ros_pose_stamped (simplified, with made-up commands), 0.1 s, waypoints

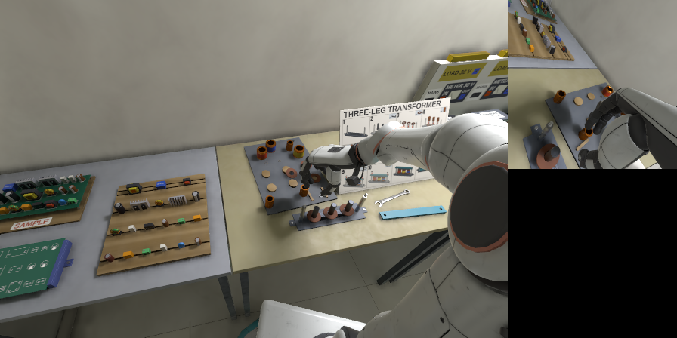R 540 73 106, -1 0 -100, 56 83 -1, 40, tips 21 36 177, 34 97 178, 9 98 178, -14 57 93, -30 55 84. Base. Camera 19 174 711, 67 15 -73, 22 -98 0
pose: {position: {x: 0.5399, y: 0.0729, z: 0.1065}, orientation: {x: -0.293, y: -0.956, z: 0.003, w: 0.003}}
gripper: {position: 0.0401}
thumb: {thumb_x: 0.0213, thumb_y: 0.0358, thumb_z: 0.1768}
index: {index_x: 0.0337, index_y: 0.0966, index_z: 0.1784}
middle: {middle_x: 0.0090, middle_y: 0.0979, middle_z: 0.1780}
ring: {ring_x: -0.0137, ring_y: 0.0573, ring_z: 0.0934}
little: {little_x: -0.0304, little_y: 0.0552, little_z: 0.0841}
base: {forward: 0.0000, left: 0.0000, turn_left: 0.000}

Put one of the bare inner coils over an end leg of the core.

pose: {position: {x: 0.5749, y: 0.1031, z: 0.0965}, orientation: {x: -0.303, y: -0.953, z: 0.001, w: -0.001}}
gripper: {position: 0.0357}
thumb: {thumb_x: 0.0213, thumb_y: 0.0386, thumb_z: 0.1763}
index: {index_x: 0.0336, index_y: 0.0948, index_z: 0.1779}
middle: {middle_x: 0.0090, middle_y: 0.0961, middle_z: 0.1775}
ring: {ring_x: -0.0137, ring_y: 0.0573, ring_z: 0.0928}
little: {little_x: -0.0298, little_y: 0.0550, little_z: 0.0836}
base: {forward: 0.0001, left: 0.0003, turn_left: 0.000}
